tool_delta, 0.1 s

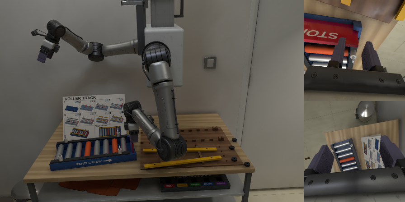R -590 271 1340, -50 87 -2, -3 0 100, 94. L -112 679 1155, 0 100 0, 14 0 -99, 36. Base. Camera 810, -1 37 93, 100 3 0

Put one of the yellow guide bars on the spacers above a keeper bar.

R500500500 L547493514500500506500 B500500500
